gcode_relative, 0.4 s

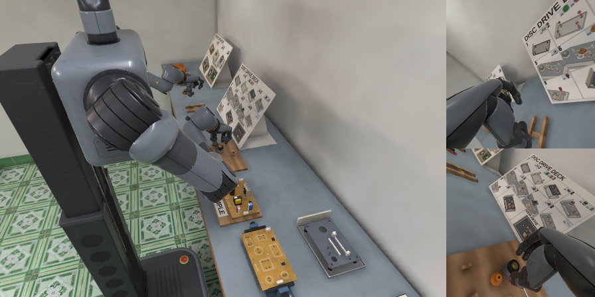R 386 239 64, 5 4 -100, 83 56 6, 34, tips 17 22 124, 26 72 125, 6 72 125, -13 40 67. L 360 619 150, 20 28 -94, -74 -59 -33, 20, tips 17 -21 108, 26 -71 109, 6 -44 74, -13 -40 66. Base. Camera 132 -642 714, 23 77 -60, 96 -29 0

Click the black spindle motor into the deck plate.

T1 G91 G1 X-1.0 Y1.5 Z-14.8 A0.0 B0.0 C0.0 S34.2
T2 G91 G1 X0.0 Y0.0 Z0.0 A0.0 B0.0 C0.0 S20.2
